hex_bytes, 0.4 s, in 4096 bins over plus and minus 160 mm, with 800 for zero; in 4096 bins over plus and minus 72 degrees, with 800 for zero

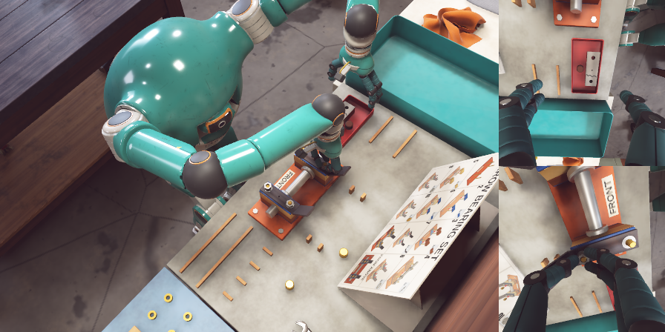R 77 1108 629, 1 100 1, -53 -1 85, 7, tips 0 -13 145, 12 11 147, -12 11 146. L 157 1034 805, 0 100 1, -74 -1 67, 115, tips 0 66 145, 12 -65 147, -12 -65 147. Base. Camera 1209, -9 86 49, 99 11 0

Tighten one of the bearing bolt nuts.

8078057F17FE7F8D31FFF800800800800800800800800800800800800800800800165800800800800800800800800800800800800
